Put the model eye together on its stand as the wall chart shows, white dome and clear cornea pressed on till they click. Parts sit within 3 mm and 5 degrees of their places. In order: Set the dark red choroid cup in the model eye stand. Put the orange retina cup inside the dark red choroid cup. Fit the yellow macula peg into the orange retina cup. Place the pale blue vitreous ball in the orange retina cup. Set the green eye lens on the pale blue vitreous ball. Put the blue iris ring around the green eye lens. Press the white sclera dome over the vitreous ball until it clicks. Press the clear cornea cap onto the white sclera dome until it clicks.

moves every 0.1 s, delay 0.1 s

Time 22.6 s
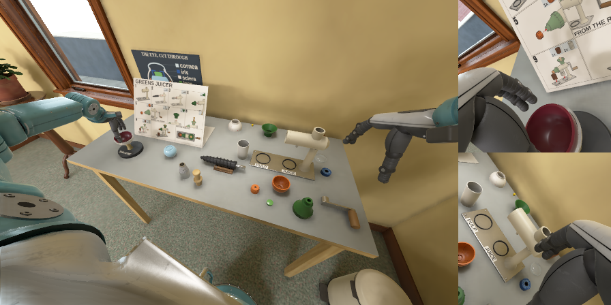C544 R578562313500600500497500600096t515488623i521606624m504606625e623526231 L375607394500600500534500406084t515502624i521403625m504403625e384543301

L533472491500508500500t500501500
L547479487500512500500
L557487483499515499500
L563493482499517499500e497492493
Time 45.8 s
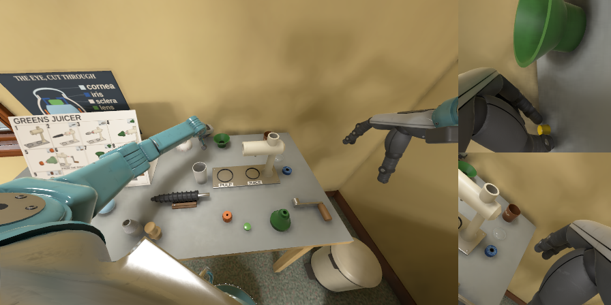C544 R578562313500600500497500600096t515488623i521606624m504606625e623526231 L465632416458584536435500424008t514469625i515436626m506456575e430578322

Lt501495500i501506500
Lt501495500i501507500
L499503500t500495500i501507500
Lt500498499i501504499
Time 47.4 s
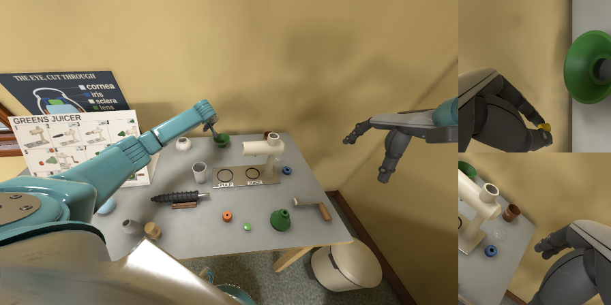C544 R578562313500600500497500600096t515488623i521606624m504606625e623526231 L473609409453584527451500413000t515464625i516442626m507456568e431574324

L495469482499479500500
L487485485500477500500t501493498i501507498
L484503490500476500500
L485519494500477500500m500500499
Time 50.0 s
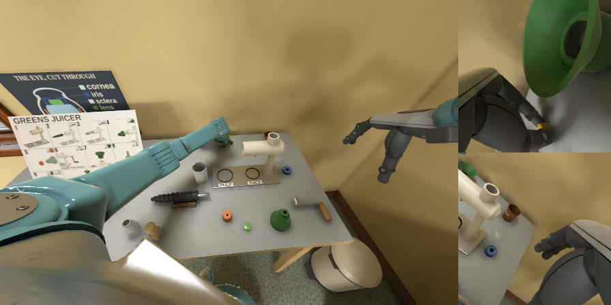C544 R578562313500600500497500600096t515488623i521606624m504606625e623526231 L464632402446584491517500401000t515464625i516441626m507456568e451578324

Lt500502500i500498500
Lt500502500i500497500
Lt500503500i499496500
Lt500508500i499491500m500500502
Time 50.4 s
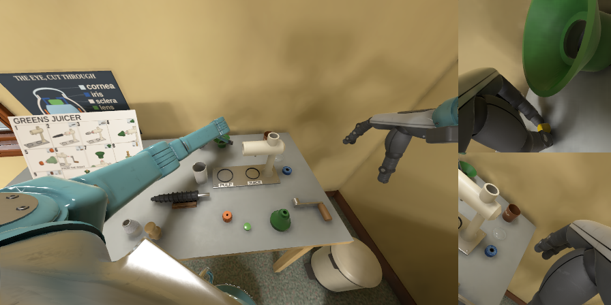C544 R578562313500600500497500600096t515488623i521606624m504606625e623526231 L464632402446584491517500401003t515466625i516440626m507456568e451579324

Lt500509499i499491500m500501503
Lt501508499i500492500m500501504
Lt501505499m500501503
Lt501500500i500497500m500500502
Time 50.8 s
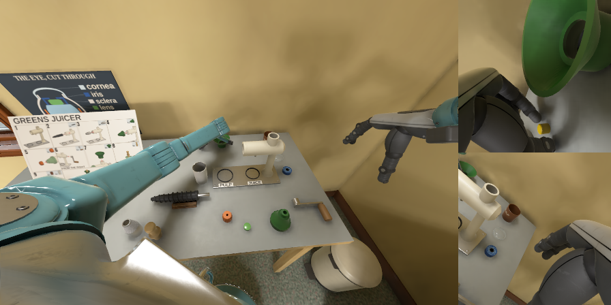C544 R578562313500600500497500600096t515488623i521606624m504606625e623526231 L464632402446584490517500401015t515474624i515433625m507457571e451579324

Lt501493499i501505499
Lt501481496i502517496m500499499
Lt503469489i505530489m500500497
Lt503468486i505531485
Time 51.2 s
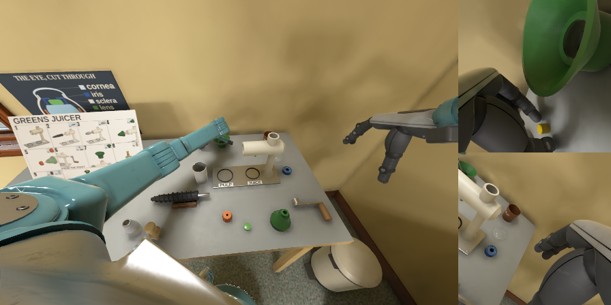C544 R578562313500600500497500600096t515488623i521606624m504606625e623526231 L463632402446584490517500401008t516469623i516436624m507457573e451579324

L501497500500500499500t499512503i498489503m500500503
L501491500t501515504i493486503
L503477501501502499500t503517504i494485503
L510464500501505497500t501508502i496494501e484491505
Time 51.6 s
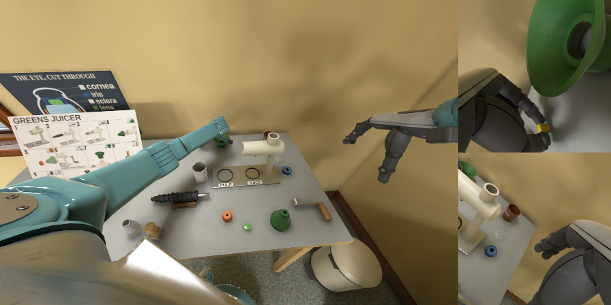C544 R578562313500600500497500600096t515488623i521606624m504606625e623526231 L463630402447584490517500401008t514469623i517436625m507457573e450578324

L515453499500509494500t501500500i499501500
L518445500500513491500t500497499i501504499
L513445501500516489500t500497499
L502451501499518487500
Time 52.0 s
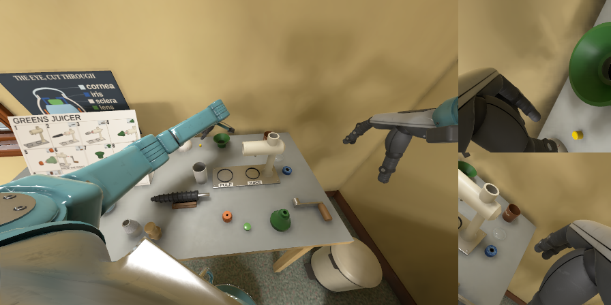C544 R578562313500600500497500600096t515488623i521606624m504606625e623526231 L469612402453588498504500400017t515476625i514431626m507456575e442574326

L490465501498519486500
L480482499497519484500
L476502498496518484500
L478522498495517484500
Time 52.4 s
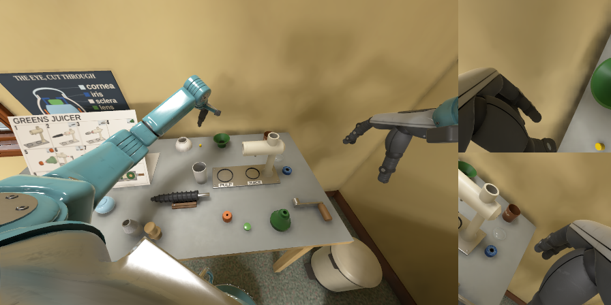C544 R578562313500600500497500600096t515488623i521606624m504606625e623526231 L467597402472596506477500403015t515474624i515433625m507456575e427571325

L485537499495515485500
L493545500495512487500
L499541500496509491500
L502531500497506494500
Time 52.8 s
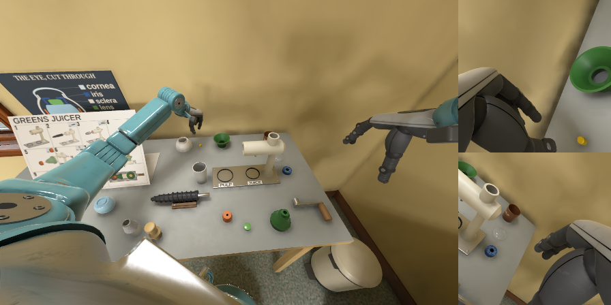C544 R578562313500600500497500600096t515488623i521606624m504606625e623526231 L462610402494600503456500410015t515474624i515433625m507456575e416575318

L502518500498504497500
L501507500
hold
hold
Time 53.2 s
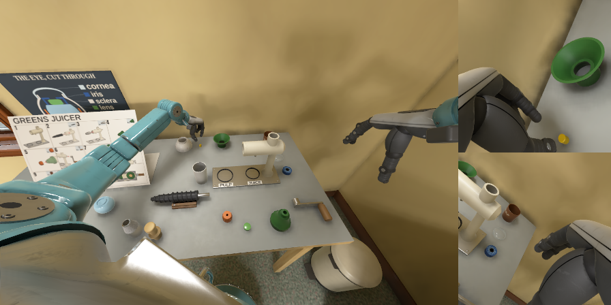C544 R578562313500600500497500600096t515488623i521606624m504606625e623526231 L463619402500600500450500413015t515474624i515433625m507456575e417577318

hold
L500506500
L500513501
L501522501
L501527500
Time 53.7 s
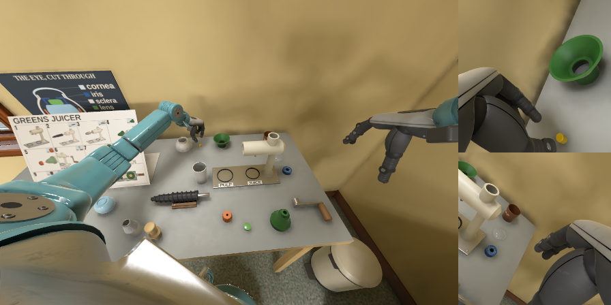C544 R578562313500600500497500600096t515488623i521606624m504606625e623526231 L463621402500600500450500413015t515474624i515433625m507456575e418578317

L500524500
L500517500
L500509500
hold
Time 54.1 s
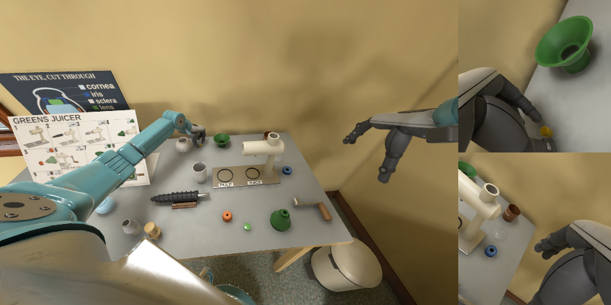C544 R578562313500600500497500600096t515488623i521606624m504606625e623526231 L463631402500600500450500413015t515474624i515433625m507456575e420581316

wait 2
Lt500496500i500504500
hold
Lt500496500i500504500
Lt500496500i500504500
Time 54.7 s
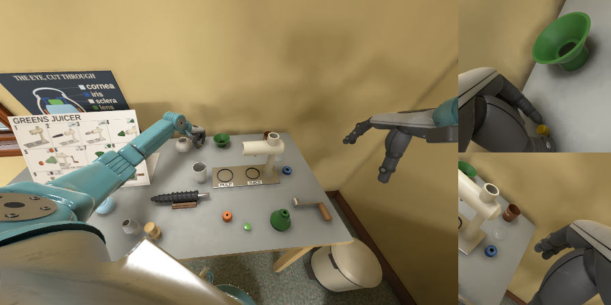C544 R578562313500600500497500600096t515488623i521606624m504606625e623526231 L463631402500600500450500413011t515472624i515435625m507456575e420581316

Lt500496500i501504500
Lt500496500i501504500
Lt500496500i501504500
Lt500496500i500504500
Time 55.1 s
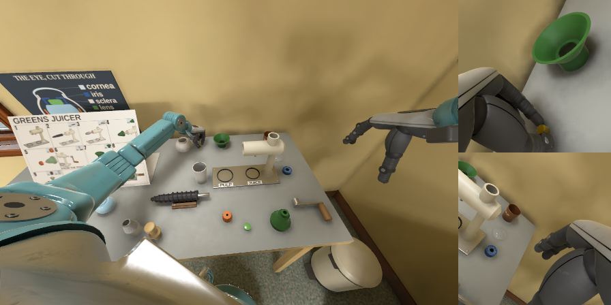C544 R578562313500600500497500600096t515488623i521606624m504606625e623526231 L463631402500600500450500413004t516467624i516440625m507456575e420581316

Lt500496500i500504500
Lt500497499i500503499m499500499
Lt500495498i501505498m500500497
hold
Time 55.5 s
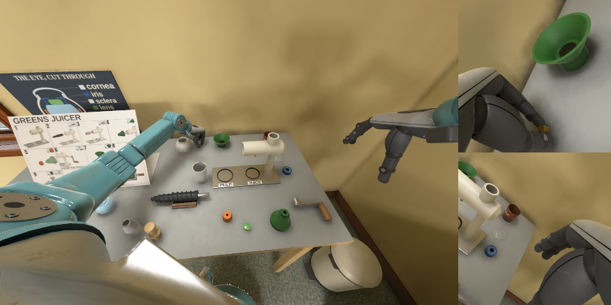C544 R578562313500600500497500600096t515488623i521606624m504606625e623526231 L463631402500600500450500413002t515466625i516442626m506456574e420581316

Lt500493498i501506498m500500497
Lm500500497
hold
Lm500500497
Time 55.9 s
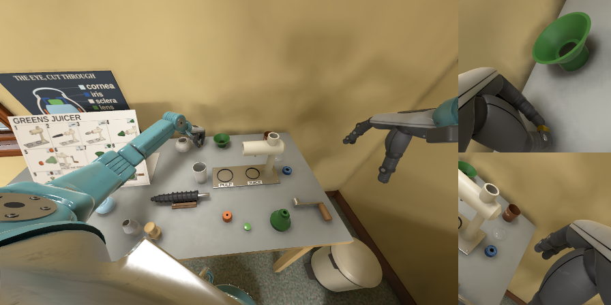C544 R578562313500600500497500600096t515488623i521606624m504606625e623526231 L463631402500600500450500413001t515465624i516442625m506456570e420581316

hold
L500496500m500500497
L501489500
L504479498500501500500
L509471495500504500500
